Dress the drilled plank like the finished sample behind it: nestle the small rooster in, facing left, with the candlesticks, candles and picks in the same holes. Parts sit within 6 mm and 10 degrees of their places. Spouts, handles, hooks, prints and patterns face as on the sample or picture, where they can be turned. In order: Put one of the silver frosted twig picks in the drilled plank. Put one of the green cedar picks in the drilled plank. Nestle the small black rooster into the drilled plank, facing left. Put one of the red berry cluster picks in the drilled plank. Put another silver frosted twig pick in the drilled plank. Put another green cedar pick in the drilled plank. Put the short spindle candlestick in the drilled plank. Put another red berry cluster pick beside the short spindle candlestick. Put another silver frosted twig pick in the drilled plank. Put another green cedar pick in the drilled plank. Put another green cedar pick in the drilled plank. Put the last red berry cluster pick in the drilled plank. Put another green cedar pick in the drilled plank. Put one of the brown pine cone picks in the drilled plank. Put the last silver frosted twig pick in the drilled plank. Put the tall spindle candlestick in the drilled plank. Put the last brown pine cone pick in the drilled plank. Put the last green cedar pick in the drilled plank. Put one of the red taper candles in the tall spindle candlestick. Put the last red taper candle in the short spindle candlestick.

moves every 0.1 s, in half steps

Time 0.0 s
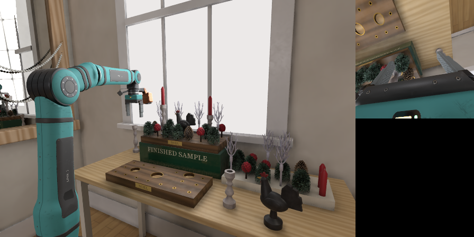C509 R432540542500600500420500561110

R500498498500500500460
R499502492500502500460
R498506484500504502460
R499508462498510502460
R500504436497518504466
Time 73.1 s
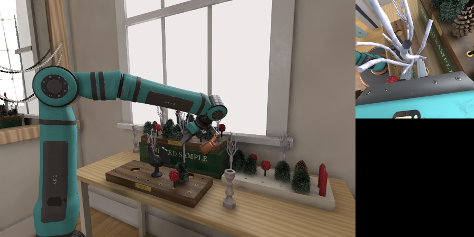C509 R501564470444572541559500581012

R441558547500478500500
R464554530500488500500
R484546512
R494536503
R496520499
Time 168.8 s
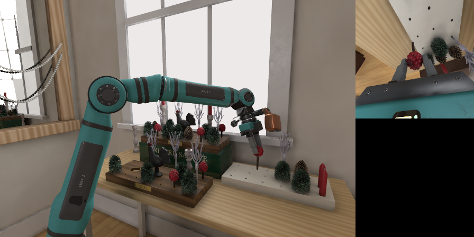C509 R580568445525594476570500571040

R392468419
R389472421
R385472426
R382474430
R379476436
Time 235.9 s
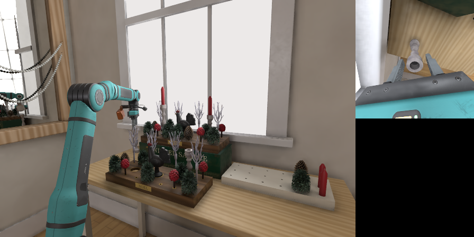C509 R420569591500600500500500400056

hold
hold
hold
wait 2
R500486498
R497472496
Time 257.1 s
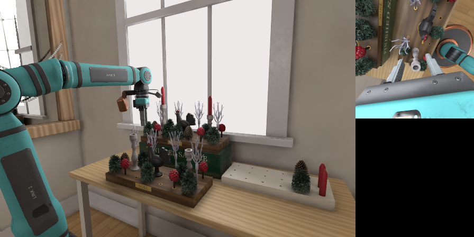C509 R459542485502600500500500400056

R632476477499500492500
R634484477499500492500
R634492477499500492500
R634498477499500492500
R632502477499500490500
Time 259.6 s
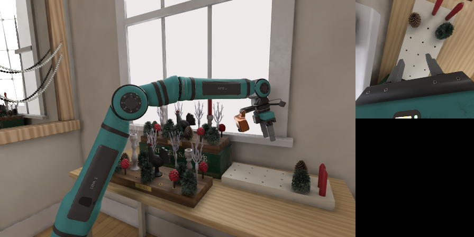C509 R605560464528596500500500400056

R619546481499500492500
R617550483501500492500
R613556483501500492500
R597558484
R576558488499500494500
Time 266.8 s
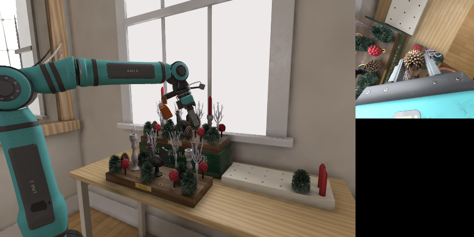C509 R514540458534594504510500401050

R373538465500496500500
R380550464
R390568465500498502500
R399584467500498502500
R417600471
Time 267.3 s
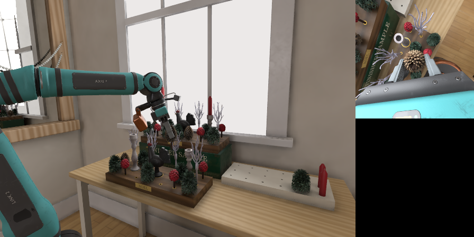C509 R489552451535594504512500401050

R433612475500498502500
R452618482
R467616488
R483598492
R490576497
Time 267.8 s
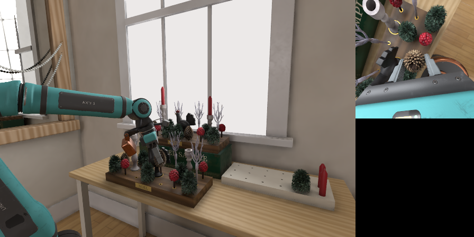C509 R478577447534594504513500401050

R496554497
R498538500
hold
R498508500
R498500498
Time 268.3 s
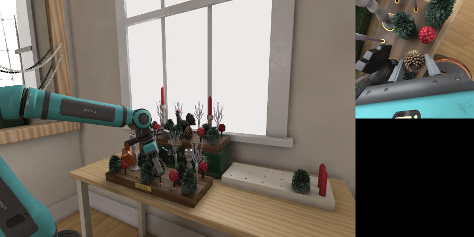C509 R478586447534594504513500401050

hold
hold
hold
R500498500
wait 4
R500500498
hold
hold
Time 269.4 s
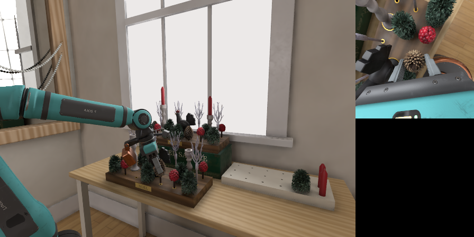C509 R478586447534594504513500401050

hold
R500498498
R500500498
hold
R500504500
R500506500
R500508500
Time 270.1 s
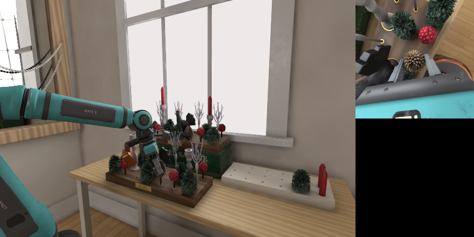C509 R478587447534594504513500401050

R498510498
R498510498
R498512498
R500512498
R500514498
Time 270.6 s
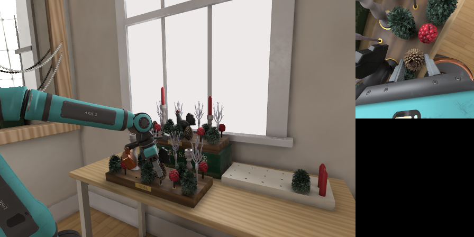C509 R478590447534594504513500401048

R500512500
R500512500
R500512500
R498512498
R498512498
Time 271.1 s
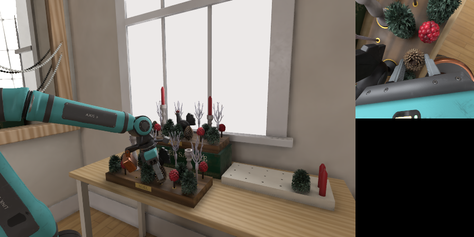C509 R478593447534594504513500401048

R498510498
R500508498
hold
hold
R500498498
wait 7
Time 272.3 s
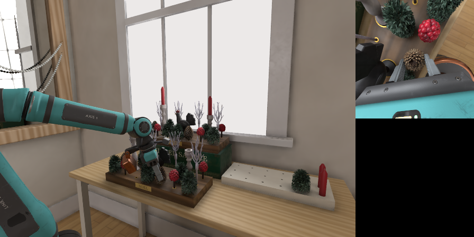C509 R478594447534594504513500401048

R500498498500500500513
hold
hold
hold
R498498500
R498496500
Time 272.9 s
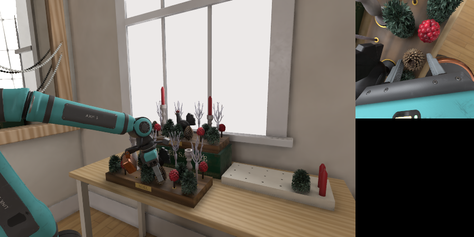C509 R478594447534594504513500401061

R500488500
R502474500
R502450498
R502426498
R504402497
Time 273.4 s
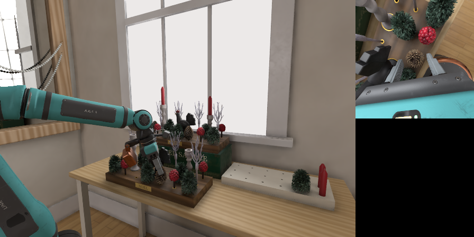C509 R479585447534594504513500401061

R512384498
R525374495
R541374493500502502500
R560382492499504504500
R576392490499504506500
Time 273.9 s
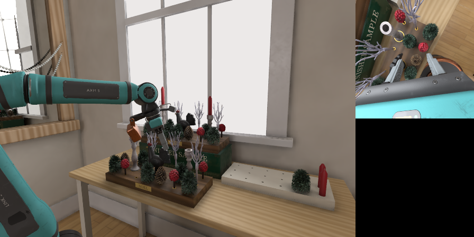C509 R487558446532595504512500401061

R592408488499504506500
R605422485499506506500
R615440483499508506500
R623456482499508508500
R629470483499508508500
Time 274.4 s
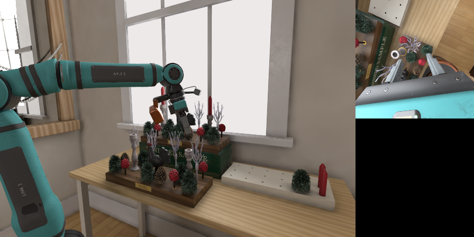C509 R511543443526596503507501400061

R631482483499506510500
R632492481499508508500
R630500481499508508500
R630508481499508508500
R629514483499506508500
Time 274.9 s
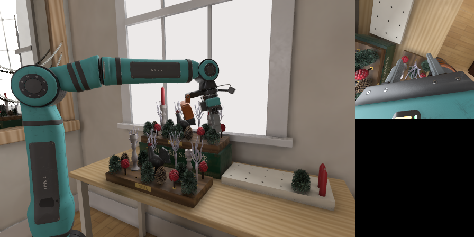C509 R540543439519598501502500400061

R627522482499506508500
R625526484499508508500
R623530484501508508500
R623532484501508508500
R623536484501506508500
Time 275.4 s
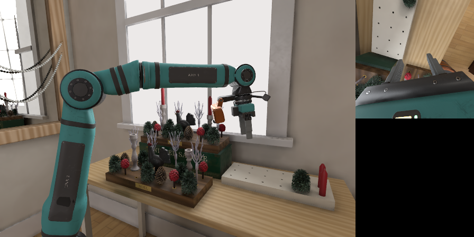C509 R568549436512599500496501400061

R621540484499506508500
R619544483499506508500
R619548483499508506500
R617552485501506506500
R615556485501506506500
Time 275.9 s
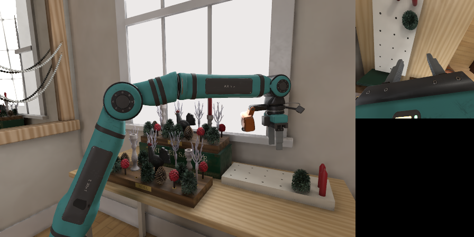C509 R596560433505600500491500400061

R611560484501506506500
R605564487501506506500
R590564490501506506500
R572560491
R545546494500502502500
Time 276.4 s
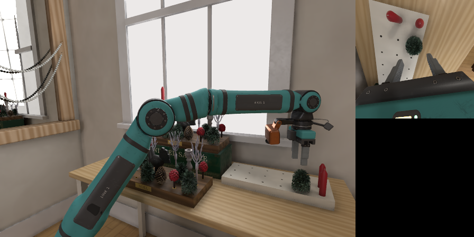C509 R617575430500600500487500401061

R525532495
R508514499
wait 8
R496496499
hold
R494494499
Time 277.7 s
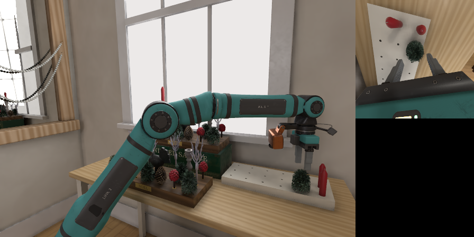C509 R619578430500600500487500401061

hold
R496496499
hold
R498498500500500500504
R498502500
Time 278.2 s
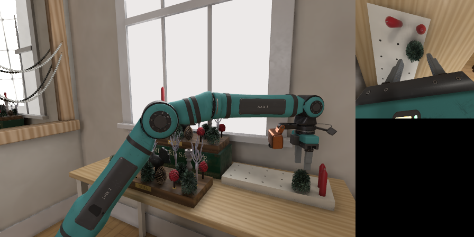C509 R619578430500600500487500401061

R498512500
R498532500
R496550499
R496560499
R496560499
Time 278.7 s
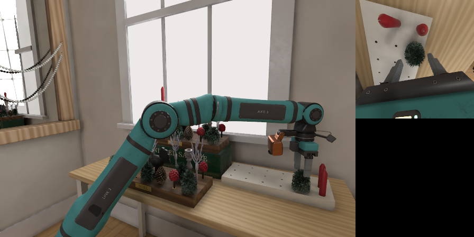C509 R619586430500600500487500401065

R498550500
R498538500
R498522500
hold
hold
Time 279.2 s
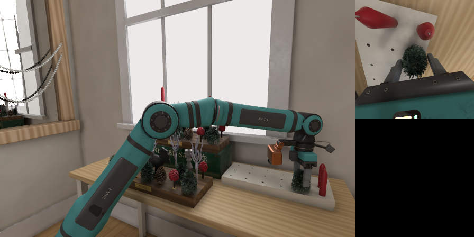C509 R619595430500600500487500401065

hold
R496496499500500500487
hold
hold
R498496500
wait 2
R498486500
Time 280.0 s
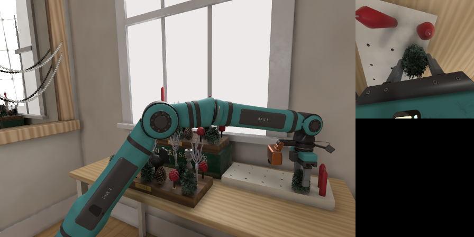C509 R619595430500600500487500401057

R498474500
R498460500
R498452500
R496440499
R494428499
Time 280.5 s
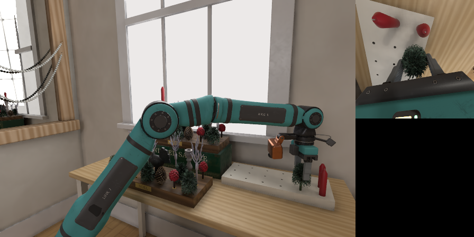C509 R619587430500600500487500401057

R483414494
R467406488
R438406478
R413412472
R393424468
